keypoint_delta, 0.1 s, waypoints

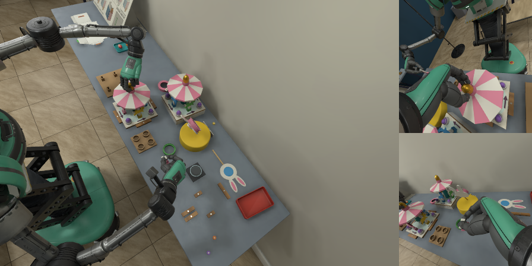R -26 763 318, -43 62 66, 83 -2 56, 0, tips 16 39 124, 16 55 125, 6 45 62, -10 42 56, -22 42 51. L -210 763 658, -1 100 0, 28 0 96, 19, tips 7 -30 123, 24 -64 125, 7 -65 125, -10 -43 56, -22 -42 51. Base. Camera 950, 11 86 49, 99 -13 0

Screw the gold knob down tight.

R500492502516517493515513494t502511496i501490496r500500500l501499500 L499500500498499507506500496t500500500i500498500m500498500r500501500l500500500 B500499500
